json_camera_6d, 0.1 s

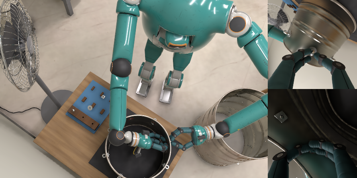R 142 243 1117, 90 21 39, -32 -31 90, 2, tips 0 -11 130, 12 0 127, -12 15 132. L 174 228 1112, -97 20 -11, 18 97 15, 6, tips 0 13 145, 12 -10 147, -12 -10 147. Base. Camera 1253, 4 -36 -93
{"right": {"position": [0.142, 0.243, 1.117], "rotation": [-0.307, 0.927, 0.214, -0.318, -0.312, 0.895], "gripper": 0.002, "thumb": [0.000, -0.011, 0.130], "index": [0.012, 0.000, 0.127], "middle": [-0.012, 0.015, 0.132]}, "left": {"position": [0.174, 0.228, 1.112], "rotation": [-0.135, -0.124, 0.983, 0.181, 0.972, 0.147], "gripper": 0.006, "thumb": [0.000, 0.013, 0.145], "index": [0.012, -0.010, 0.147], "middle": [-0.012, -0.010, 0.147]}, "base": [0.000, 0.000, 0.000]}

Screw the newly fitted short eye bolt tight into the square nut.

{"right": {"position": [0.143, 0.243, 1.117], "rotation": [-0.308, 0.927, 0.214, -0.318, -0.313, 0.895], "gripper": 0.000, "thumb": [0.000, -0.003, 0.125], "index": [0.012, 0.000, 0.127], "middle": [-0.012, 0.002, 0.126]}, "left": {"position": [0.174, 0.228, 1.112], "rotation": [-0.135, -0.124, 0.983, 0.181, 0.972, 0.147], "gripper": 0.000, "thumb": [0.000, 0.009, 0.145], "index": [0.012, -0.005, 0.147], "middle": [-0.012, -0.005, 0.147]}, "base": [0.000, 0.000, 0.000]}
